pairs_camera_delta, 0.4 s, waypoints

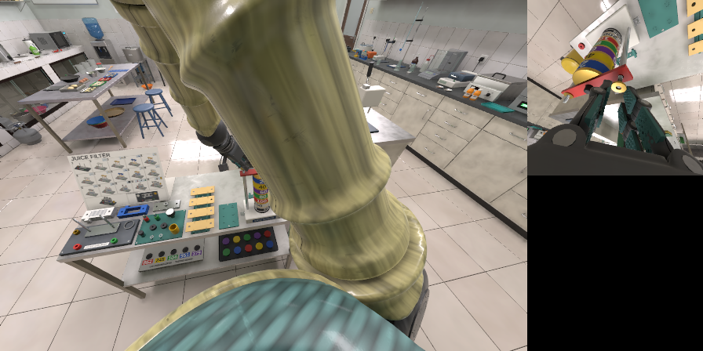R -78 -51 709, 31 33 89, -81 -40 42, 23. Base. Head -41 44. Camera 803, 0 -72 -69

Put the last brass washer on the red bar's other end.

position x=+0 y=+8 z=+7 rotation rx=+0.0 ry=-0.1 rz=+0.0 grip=-6 | base forward=+0 left=+0 turn_left=+0.0
